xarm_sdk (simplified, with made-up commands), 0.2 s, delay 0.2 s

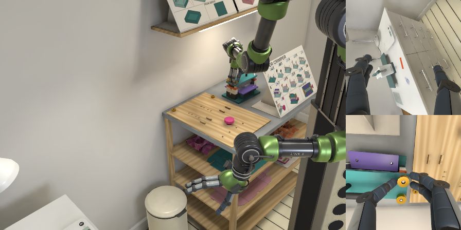R 58 -750 136, 3 4 -100, 72 69 5, 26, tips 0 -22 145, 12 21 146, -12 21 146. L 416 191 198, 76 -7 -65, -64 6 -76, 126, tips 0 75 145, 12 -74 147, -12 -74 147. Base. Camera 556 947 996, -6 -85 -52, -99 10 -6
right.set_servo_cartesian([58.3, -750.0, 135.6, 176.9, -0.6, 133.7])
right.set_gripper_position(172)
right.move_thumb(0.0, -21.8, 144.8)
right.move_index(11.5, 20.8, 146.1)
right.move_middle(-11.5, 21.0, 146.3)
left.set_servo_cartesian([416.3, 190.9, 198.3, -130.2, 0.1, -95.0])
left.set_gripper_position(850)
left.move_thumb(0.0, 75.2, 145.4)
left.move_index(11.5, -74.0, 146.6)
left.move_middle(-11.5, -74.0, 146.6)
base.move(0.0, 0.0, 0.0)

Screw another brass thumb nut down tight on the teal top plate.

right.set_servo_cartesian([57.3, -752.0, 135.4, 177.5, -0.2, 168.9])
right.set_gripper_position(174)
right.move_thumb(0.0, -21.3, 144.7)
right.move_index(11.5, 20.6, 145.9)
right.move_middle(-11.5, 20.4, 146.2)
left.set_servo_cartesian([416.3, 190.8, 198.3, -130.2, 0.1, -95.0])
left.move_index(11.5, -74.1, 146.5)
left.move_middle(-11.5, -74.1, 146.5)
base.move(-0.1, 0.0, 0.0)
